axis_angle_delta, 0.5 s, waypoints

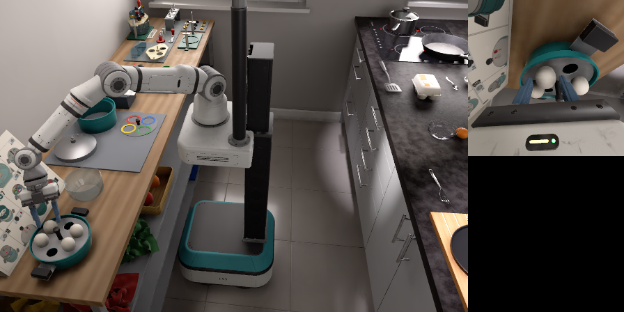R 528 572 88, -23 44 -87, -90 -44 1, 52. Base. Camera -191 1341 1106, 9 -75 -66, -99 -11 -1

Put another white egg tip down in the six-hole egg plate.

position: 1.8 -12.3 3.6; rotation: -0.04 -0.02 1.00 14.6
base: 0.0 0.0 0.0
